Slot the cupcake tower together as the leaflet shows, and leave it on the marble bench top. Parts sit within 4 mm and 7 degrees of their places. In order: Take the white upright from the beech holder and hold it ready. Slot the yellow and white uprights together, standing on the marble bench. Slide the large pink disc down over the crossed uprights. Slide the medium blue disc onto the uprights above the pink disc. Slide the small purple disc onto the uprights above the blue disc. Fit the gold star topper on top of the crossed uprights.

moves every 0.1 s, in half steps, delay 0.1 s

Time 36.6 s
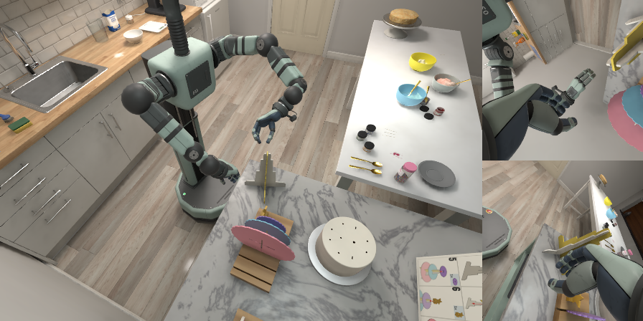C552 R479708387486599495576514564022t512522604i517556606m503556605r490557602e421609396 L517667403487539409596481478019t513477605i518445605m504445605r489444602e523623497

R470484463497552520500
R470484463495552518500
R473484464496552520500e491494505
R475484466496552520500
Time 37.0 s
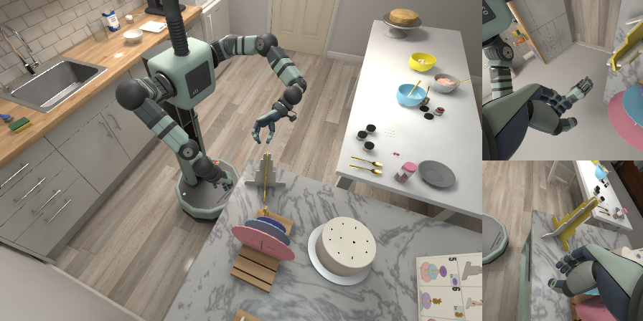C552 R472704378470595502591528531022t512522604i517556606m503556605r490557602e417606397 L517667403487539409596481478019t513477605i518445605m504445605r489444602e523623497

R475484464496552520500
R472484462495552518500
R471484465495550518500
R470484463496550520500 L497498505
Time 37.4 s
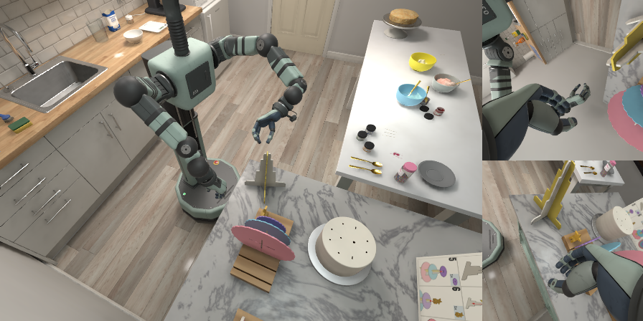C552 R466701370460591513591541494022t512522604i517556606m503556605r490557602e416605398 L517667403487539409596481478019t513477605i518445605m504445605r489444602e523623497

R470484463497552518500
R471484465494552516500
R471484465490552509500
R469484466485552500500
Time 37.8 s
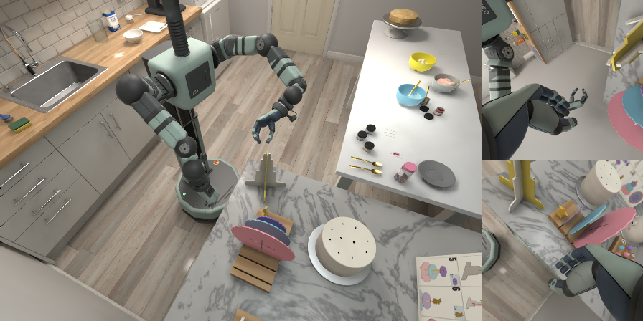C552 R460698362456586527576551460022t512522604i517556606m503556605r490557602e418604399 L517667403487539409596481478019t513477605i518445605m504445605r489444602e523623497

R467482466482552497500
R465482467480552498500
R467482466480552498500
R469484466482552497500
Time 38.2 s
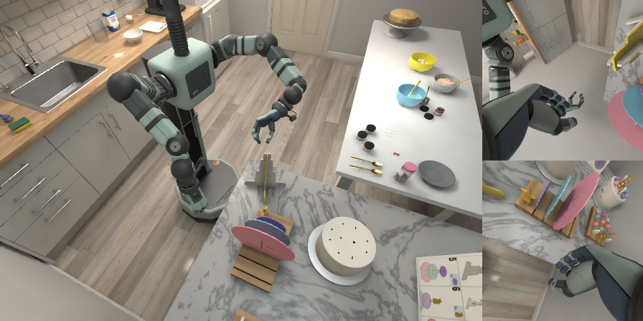C552 R454695354469590530555543428022t512522604i517556606m503556605r490557602e413602400 L517667403487539409596481478019t513477605i518445605m504445605r489444602e523623497

R469484467482552497500
R469482467482552497500
R467482468482552497500
R467482466482552497500e501506496
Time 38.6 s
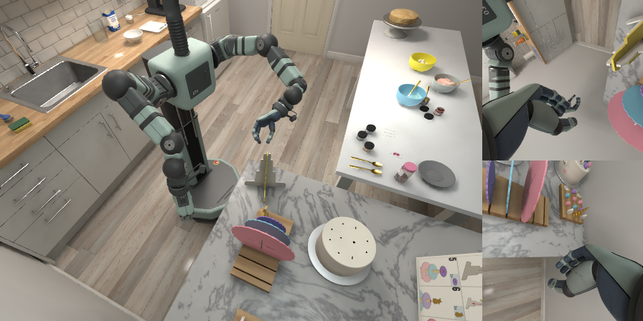C552 R448692346483594528523532408022t512522604i517556606m503556605r490557602e409601400 L517667403487539409596481478019t513477605i518445605m504445605r489444602e523623497

R467482468480552498500e503506495
R467484468480550496500
R467484468478546488500
R466484470473544481500
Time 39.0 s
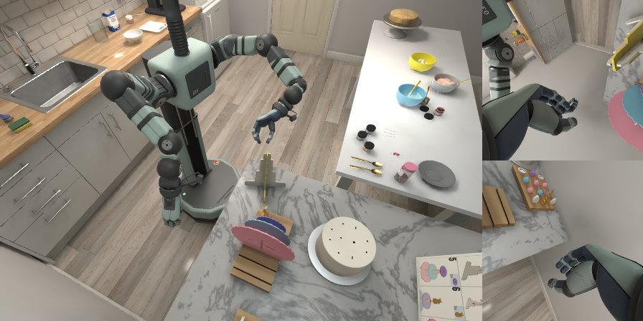C552 R441689338495598519488518402022t512522604i517556606m503556605r490557602e408601400 L517667403487539409596481478019t513477605i518445605m504445605r489444602e523623497

R464482471470542476500
R467484474472538477500
R481490485483522486500
R495494497493508496500
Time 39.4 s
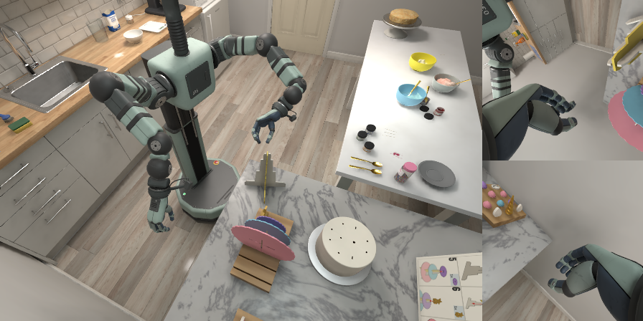C552 R435686331514599498461504408022t512522604i517556606m503556605r490557602e400601400 L517667403487539409596481478019t513477605i518445605m504445605r489444602e523623497

hold
R501498504
hold
hold
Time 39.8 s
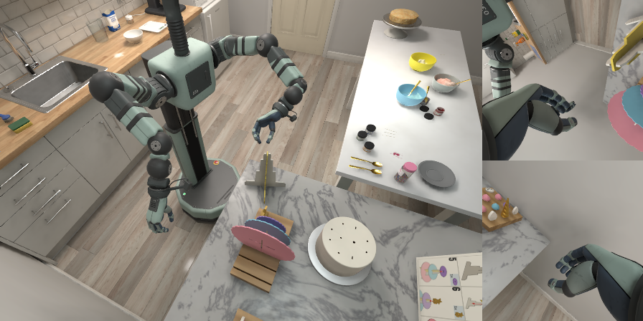C552 R435686331514599496460502408022t512522604i517556606m503556605r490557602e400601400 L517667403487539409596481478019t513477605i518445605m504445605r489444602e523623497

R497498505 L495498506
R498498507 L495500506
hold
hold
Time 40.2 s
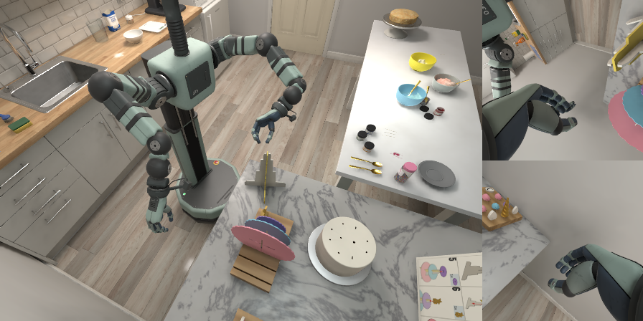C552 R435686331514599496460502408022t512522604i517556606m503556605r490557602e399601400 L517667403487539409596481478019t513477605i518445605m504445605r489444602e523623497

hold
R484492490489516491500
R472486477477534480500
R466484470470542476500
R468484470470542476500
